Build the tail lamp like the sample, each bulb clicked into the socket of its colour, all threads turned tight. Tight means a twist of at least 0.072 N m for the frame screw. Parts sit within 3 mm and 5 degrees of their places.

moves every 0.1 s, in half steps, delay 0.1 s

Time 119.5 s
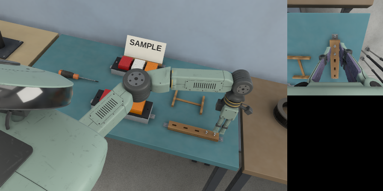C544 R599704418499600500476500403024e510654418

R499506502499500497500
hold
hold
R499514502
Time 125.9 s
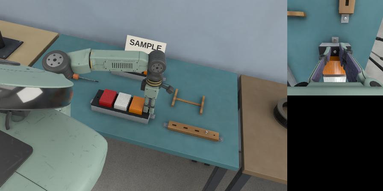C544 R528707443500600500476500403024e438655437

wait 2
R500488500
R503476499501498498500
R512468496504492495500
R527468491506480490500
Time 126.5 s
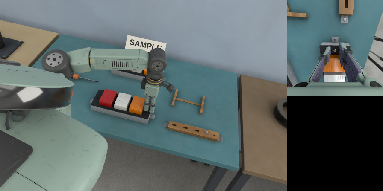C544 R528704443501600500477501403024e438654436

R552470484511464483500
R571474479512450475500
R586480472511442472500e540502507
R594484470505436472500e556508510
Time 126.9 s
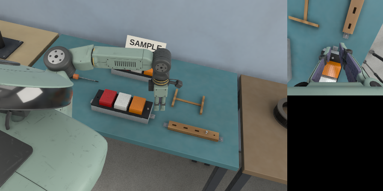C544 R539698440513599510506509401024e441649435

R597492467499432476500e571496505
R599494468493430480500e582486498
R600496465488430487500e603508502
R600502465481430493500e615516496
